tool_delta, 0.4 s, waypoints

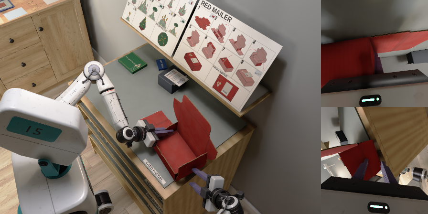R 134 1117 524, -40 59 71, -16 71 -68, 50. L 38 1157 784, 76 50 42, -49 1 87, 2. Base. Camera 1190, 0 78 63, 100 1 0

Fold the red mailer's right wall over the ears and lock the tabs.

R483469521497501452501 L500501501499499501498 B500500500
